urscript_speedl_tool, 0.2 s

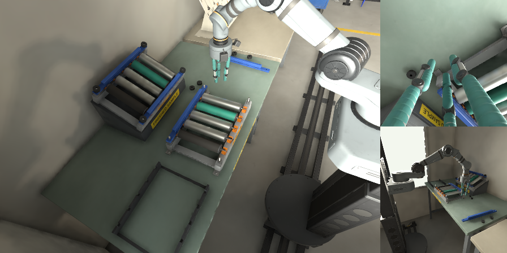R 84 705 824, 1 100 0, 93 -1 -36, 36. Base. Camera 799, -8 80 60, 100 10 0

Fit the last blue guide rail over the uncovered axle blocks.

speedl(in_tool([0.190, 0.066, 0.056, 0.00, -0.01, -0.91]), a=5)
rq_move(183)
set_base([0.000, 0.000, 0.00])
